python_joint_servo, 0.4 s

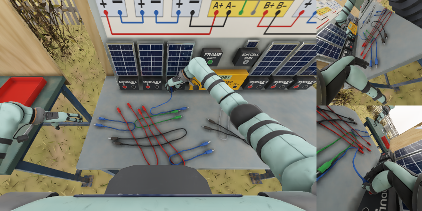R joints 51 19 -31 55 94 -82 -50, 560 -76 81, 17 0 -98, 0 100 0, 6, tips 13 30 104, 19 47 105, 3 51 105. L joints -6 48 12 103 108 -94 -40, 345 411 89, 13 6 -99, -42 91 0, 81, tips 13 10 103, 18 -89 104, 3 -90 105. Torso joints 389. Base. Head 0 54. Camera 69 2 631, 58 0 -82, 0 -100 0
right.servo_j([0.889, 0.324, -0.533, 0.953, 1.646, -1.429, -0.866])
right.gripper.move(0.006)
right.move_thumb(0.013, 0.030, 0.104)
right.move_index(0.019, 0.047, 0.105)
right.move_middle(0.003, 0.051, 0.105)
left.servo_j([-0.108, 0.837, 0.210, 1.789, 1.890, -1.637, -0.705])
left.gripper.move(0.081)
left.move_thumb(0.013, 0.010, 0.103)
left.move_index(0.018, -0.089, 0.104)
left.move_middle(0.003, -0.090, 0.105)
torso.move(0.389)
base.move(0.000, 0.000, 0.000)
head.move(-0.001, 0.944)

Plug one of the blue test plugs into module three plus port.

right.servo_j([0.950, 0.296, -0.509, 0.800, 1.667, -1.423, -0.961])
right.gripper.move(0.000)
right.move_thumb(0.018, 0.065, 0.083)
right.move_index(0.015, 0.021, 0.091)
right.move_middle(0.004, 0.036, 0.098)
left.servo_j([-0.098, 0.837, 0.201, 1.785, 1.885, -1.637, -0.699])
left.move_middle(0.003, -0.089, 0.105)
